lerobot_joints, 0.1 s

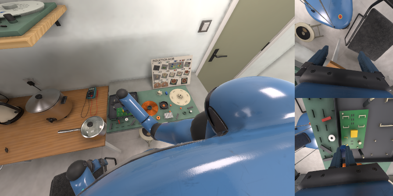R joints -20 17 95 0 -113 119, 500 -60 897, -1 -1 -100, 99 -16 -1, 15. L joints 13 -34 137 0 -103 -2, 221 248 861, 0 0 -100, -20 98 0, 94. Torso joints 705. Base. Camera 95 -32 1620, 51 -26 -82, -45 -89 0
{"right_j1.pos": -20.5, "right_j2.pos": 17.2, "right_j3.pos": 95.1, "right_j4.pos": -0.3, "right_j5.pos": -113.0, "right_j6.pos": 119.3, "right_grip.pos": 16, "left_j1.pos": 13.1, "left_j2.pos": -34.1, "left_j3.pos": 137.3, "left_j4.pos": 0.1, "left_j5.pos": -103.3, "left_j6.pos": -1.7, "left_grip.pos": 100, "t1.pos": 705.2, "forward.pos": 0.0, "left.pos": 0.0, "turn_left.pos": 0.0}

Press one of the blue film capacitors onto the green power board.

{"right_j1.pos": -24.5, "right_j2.pos": 22.6, "right_j3.pos": 86.1, "right_j4.pos": 0.2, "right_j5.pos": -109.1, "right_j6.pos": 128.2, "right_grip.pos": 0, "left_j1.pos": 13.1, "left_j2.pos": -34.2, "left_j3.pos": 137.3, "left_j4.pos": 0.1, "left_j5.pos": -103.3, "left_j6.pos": -1.7, "left_grip.pos": 100, "t1.pos": 705.2, "forward.pos": 0.1, "left.pos": -0.1, "turn_left.pos": 0.0}
